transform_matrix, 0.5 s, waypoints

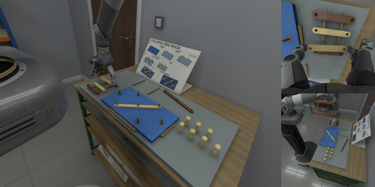R 568 306 78, 0 2 -100, 7 100 2, 130, tips 0 -80 176, 30 108 170, 0 74 179, -30 96 176. Base. Camera 67 -306 493, 69 46 -56, 59 -80 6
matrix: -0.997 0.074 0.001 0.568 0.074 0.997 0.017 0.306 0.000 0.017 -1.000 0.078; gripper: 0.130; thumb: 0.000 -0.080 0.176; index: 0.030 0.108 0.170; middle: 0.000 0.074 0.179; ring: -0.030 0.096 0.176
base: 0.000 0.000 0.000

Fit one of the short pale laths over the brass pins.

matrix: -0.862 -0.506 -0.010 0.578 -0.507 0.862 0.010 0.169 0.004 0.013 -1.000 0.096; gripper: 0.116; thumb: 0.000 -0.066 0.179; middle: 0.000 0.054 0.181; ring: -0.030 0.096 0.175
base: 0.000 0.000 -0.001
